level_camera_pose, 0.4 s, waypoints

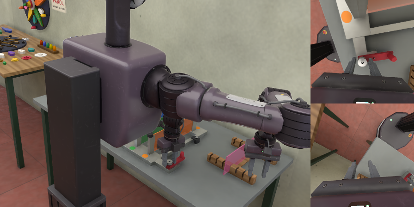R 394 708 949, 0 100 0, -99 0 13, 36. L 108 846 1184, 0 100 0, 86 0 52, 38. Base. Camera 891, 2 44 90, 100 -6 0
R598677487500600500401500513036 L527712546500600500586500552038 B500500500

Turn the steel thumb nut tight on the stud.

L527712546500600500517500598038
